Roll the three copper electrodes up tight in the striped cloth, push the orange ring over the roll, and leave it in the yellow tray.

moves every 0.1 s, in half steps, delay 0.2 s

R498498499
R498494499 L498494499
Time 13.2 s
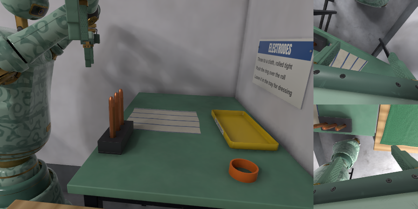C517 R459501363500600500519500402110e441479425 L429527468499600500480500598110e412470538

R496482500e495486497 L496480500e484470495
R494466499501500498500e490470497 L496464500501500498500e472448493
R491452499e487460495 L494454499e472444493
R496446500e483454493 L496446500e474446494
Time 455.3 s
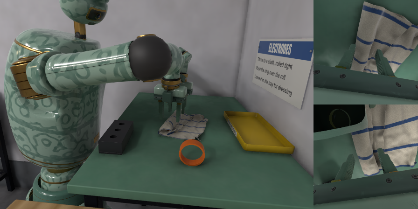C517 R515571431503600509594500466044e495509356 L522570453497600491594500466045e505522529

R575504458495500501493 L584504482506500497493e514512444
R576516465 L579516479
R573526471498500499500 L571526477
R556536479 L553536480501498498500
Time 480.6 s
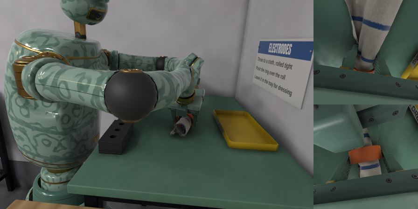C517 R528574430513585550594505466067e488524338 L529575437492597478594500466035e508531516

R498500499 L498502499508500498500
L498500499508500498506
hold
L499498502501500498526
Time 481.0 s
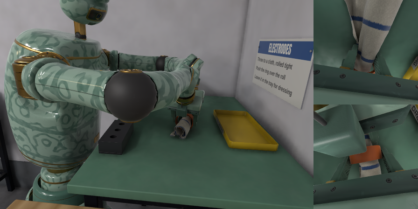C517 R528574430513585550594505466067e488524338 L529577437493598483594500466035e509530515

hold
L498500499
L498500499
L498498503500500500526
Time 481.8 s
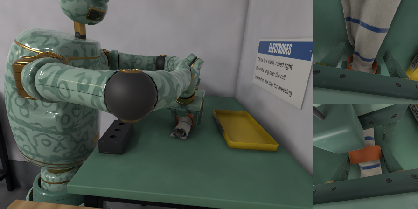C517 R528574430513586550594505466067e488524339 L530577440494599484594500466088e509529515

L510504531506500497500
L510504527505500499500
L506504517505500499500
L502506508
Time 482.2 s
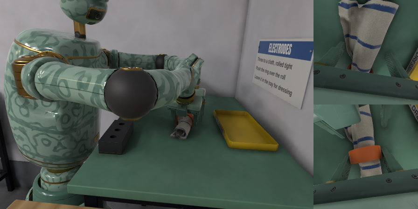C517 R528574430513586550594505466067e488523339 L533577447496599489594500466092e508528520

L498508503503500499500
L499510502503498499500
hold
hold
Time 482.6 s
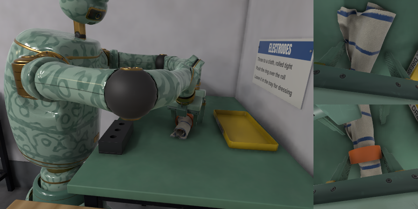C517 R528574430513586550594505466067e488523339 L534579449497600491594500467092e508529520

L497498501
hold
hold
hold
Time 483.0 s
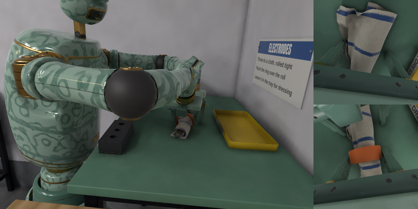C517 R528574430513586550594505466067e488523339 L534580449497600492594500467092e508529520

L500500500500500500479
hold
hold
hold
L497498501500500500479
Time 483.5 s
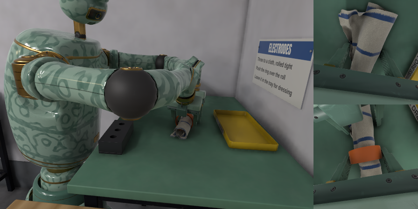C517 R528574430513586550594505466067e488523339 L534580449497600492594500467071e508529520

hold
L499500502
L500500500
L498500499500500500490
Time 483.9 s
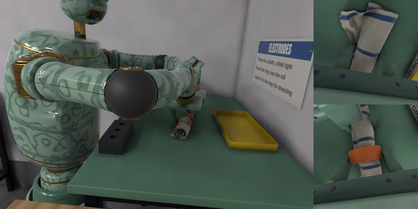C517 R528574430513586550594505466067e488523339 L534580449497600492594500467050e508529520

L498498499500502500490
L498498499500500500490
L500498500500500500490
L500498500500500500490
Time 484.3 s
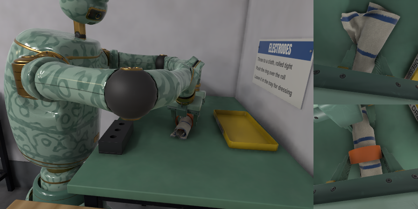C517 R528574430513586550594505466067e488523339 L534580448497600492594500467036e508529520

L500498500500500500490
L500498500501500498490
hold
L498498499
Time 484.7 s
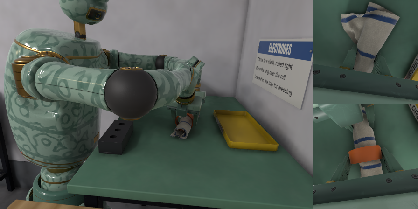C517 R528574430513586550594505466067e488523339 L534580448497600492594500466036e508529519

hold
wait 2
L498494499504500498500
R497496501 L500488500509500496500
R498494499 L500484500512498495500
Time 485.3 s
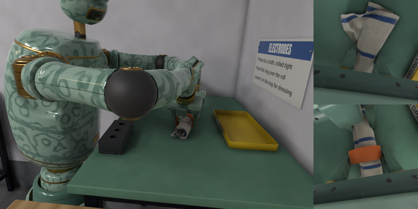C517 R528574430513586550594505466067e488523339 L534580448498600493594500466036e508528519

R498492499 L497482501512498495500
R497486501 L497480501
R497480501 L498480499503500499500
R498480499 L498480499
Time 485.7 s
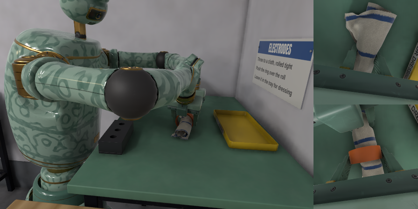C517 R528573430513586550594505466067e488522339 L534577448500600501594500467036e509524516

R500480500 L500476500
R500478500 L500476500503500499500
R498480499 L498480499
R498488499 L497486501
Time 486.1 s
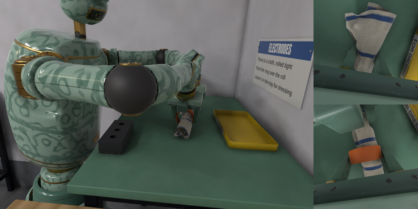C517 R528569430513586550594505466067e488520339 L534573448501600502594500467036e509520515

hold
hold
hold
R505486499501498498500 L505488499498500499500
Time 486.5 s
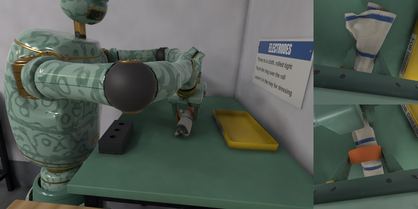C517 R528568430513586550594505466067e488520339 L534571448501600503594500467036e509519515

R515476497499498497500 L515478497497498498500
R521476496498498496500 L520476498495498497500
R525480496499496495500 L523480497496496495500
R533484496499494495500 L532484498499494495500
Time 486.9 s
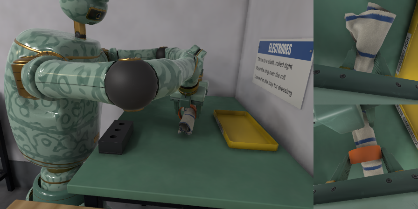C517 R531565430514586549595504468067e489518340 L537568448502600500595498468036e508518514

R542486495500494493500 L540488495498494492500
R548490493500494493500 L545492494498494492500
R550494494499494490500 L547492495498494492500
R550494494499494490500 L544494496498494492500
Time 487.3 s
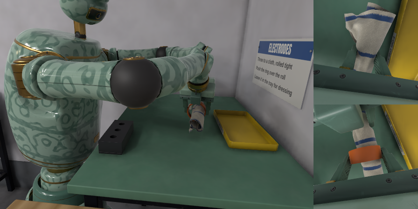C517 R541563429515586549596499473067e491519343 L546566447506600499596494472036e509518511

R550494494499492490500 L544494496498492492500
R550494494499492490500 L547492495499492490500
R550492494499494490500 L547492495497494489500
R548492493498494492500e513496526 L544492496497494489500
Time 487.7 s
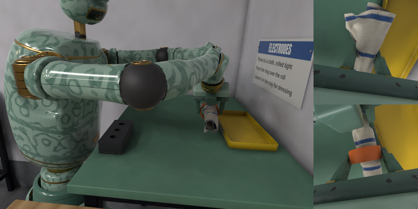C517 R553562427517585549597493479067e493521348 L557566446512599498597488477036e509519506

R548494493498494492500 L544494496498492492500
R551496492497494489500 L547494495498492492500
R548496493499494490500 L542496495499494490500
R537498496500496493500 L534500497499496490500
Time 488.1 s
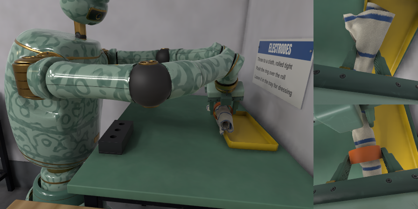C517 R564562426520585549598486484067e497522355 L568566445518598497597481483036e509520499

R528502495499496495500 L527502497499496495500
R525504496499496495500 L524504498500496496500
R524506495499498495500 L522506494500496496500
R524508495500498496500 L521506496499496495500
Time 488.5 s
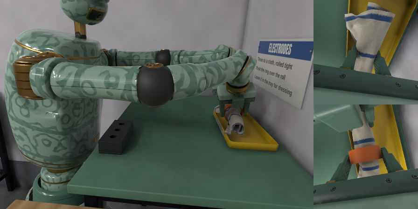C517 R571563425521585549598483488067e498523359 L574567444522597497596478486035e509521495

R523506497500498496500 L520504498
R512502500500498496500 L512500500499498497500
L501496498
hold
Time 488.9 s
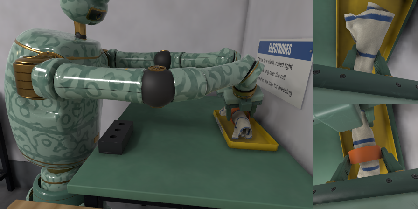C517 R577566424523584549597480490067e500525365 L580569443525597497596475488035e508522488

hold
R498496499
hold
hold
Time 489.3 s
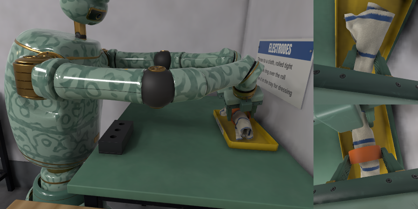C517 R577566424523584549597479490067e500526365 L580569443525597497596475488035e508522488

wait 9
R500504500 L500504500
R503514499 L502514501
R503520499 L503520499
R503516499 L503518499
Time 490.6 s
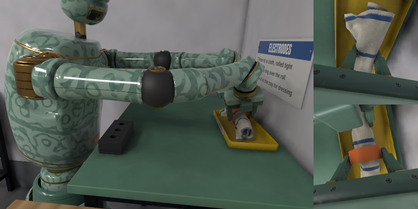C517 R577567424523584550597479490067e500527365 L580570443525597497596475489035e508523487

R500510500 L500512500
R497506501 L497506501
R496504500 L496504500498502499500
R496504500 L496504500
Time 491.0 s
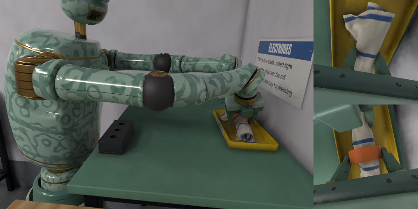C517 R578571424523584549597479490067e500529366 L581575443525597497596475489035e508525486

R496502500 L497504501498500499500
R497500501 L497502501496500500500
R497498501 L497500501496500500500
L497500501496500500500
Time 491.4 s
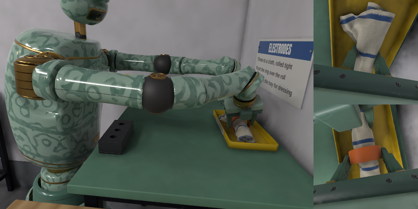C517 R578573424523584549597479490067e500530366 L581577443525597496596474488035e508527489

R496500500
hold
L497496501
hold
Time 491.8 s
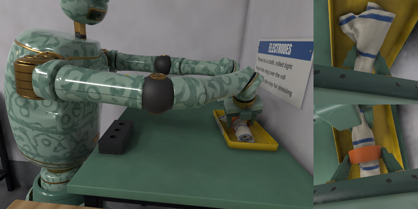C517 R578573424523584550597479490067e500530366 L580578443525597493596474489035e508527490

hold
hold
hold
hold
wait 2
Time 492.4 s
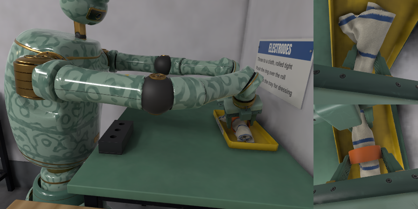C517 R577573424523584550597479490067e500530365 L580578443525597493596474489035e509528490

hold
hold
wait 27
R498498499500500500504 L498494499
R498498499500500500510 L498496499500500500510
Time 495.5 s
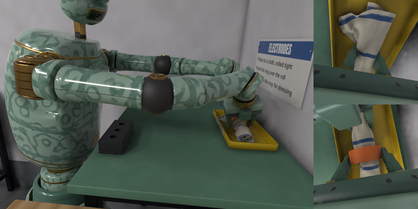C517 R577573424523584550597479490067e500530365 L580578443525597493596474489035e509527490

R498498499500500500503 L498496499500500500505
R499496502 L497496501500500500514
R499496502500500500503 L499496502
R497496501500500500510 L499494502500500500518
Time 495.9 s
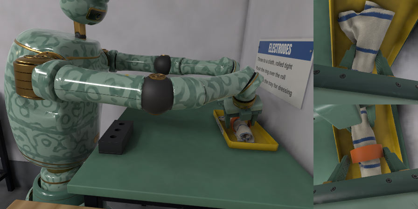C517 R577573424523584550597479490070e500530366 L580577443525597493596474489044e508527490

R496488495 L496488500
R494480490 L495480501
R494476490 L494476503
R494472487500500500504 L492472502500500500503
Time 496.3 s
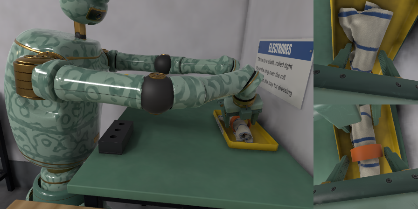C517 R577571423523584550597479490080e499529364 L580575443525597493596474489062e509526491

R485454478e492470470 L485450503
R476434470 L477428508
R460432474 L466426519
R448440486 L460434530e499462562
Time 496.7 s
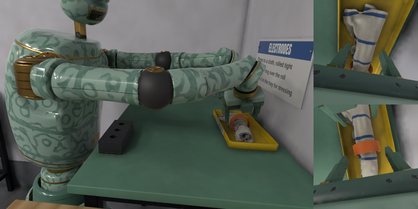C517 R574561418523584550597479490084e498523358 L577564444525596493596474489065e509521495

R445442496 L457440535
R442442496 L454442536
R440444495 L454444536
R445448496 L458448533
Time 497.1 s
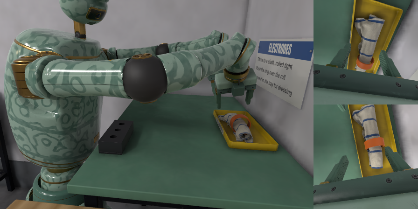C517 R562548416524584549597479490084e492516347 L567550451526596493596473489065e508513509

R464468498 L472466521
R487488499
hold
hold
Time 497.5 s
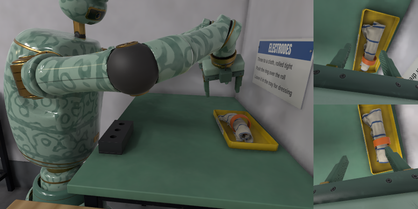C517 R555541415524584549597479490084e489513342 L561543456526596494596474489065e507509516

L527528502501498503508
L557558501504498505516
L570572499505500507500
L567570500504500505505
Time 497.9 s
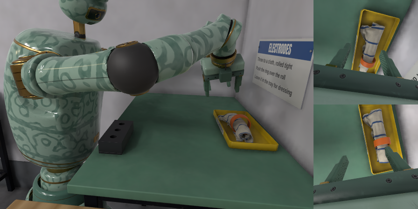C517 R555541416523584550597479490084e489513342 L568549456523597495597477489081e508513510

L555566502503500502500
L540562503503500502500
L522560501
L507554500
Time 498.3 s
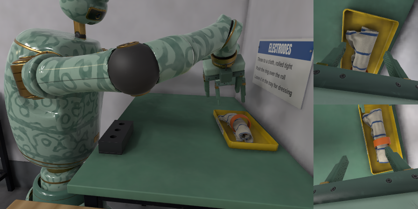C517 R555541416523584550597479490084e489513342 L581565456518598497598482489086e509520494

L502538501
L501526503
L500520500
L498518499500500500487
